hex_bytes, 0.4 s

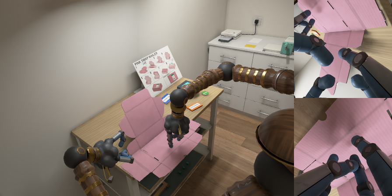R 76 814 824, -6 100 6, -73 -8 68, 0, tips 0 28 159, 32 6 189, -1 36 190, -32 3 189. L -182 752 712, 49 62 62, -34 79 -52, 15, tips 0 0 178, 34 0 132, 0 -35 132, -35 0 132. Base. Camera 1683, -5 54 84, 100 10 0

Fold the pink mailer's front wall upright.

7FF805805800800800FFF8008008008008008008008008008008008007FA802805800800800EB98008008008008008008008008008008008003978187FC
